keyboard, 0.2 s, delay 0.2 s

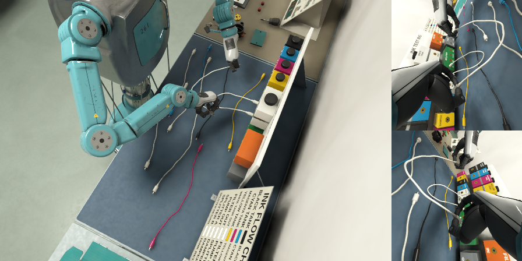R 116 992 550, 33 92 -22, 80 -14 59, 1, tips 18 35 105, 21 56 108, 7 45 63. L 223 991 773, 39 92 -6, -5 9 99, 1, tips 19 -35 105, 20 -57 107, 6 -45 62. Base. Camera 1088, 5 90 43, 100 -6 0

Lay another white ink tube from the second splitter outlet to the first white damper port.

R> d23 f6 w5 q8 l1 x1 thumb 1 -1 1 L> d10 f6 s22 k1 e8 l1 x1 thumb 1 -1 -1 index 0 1 -1
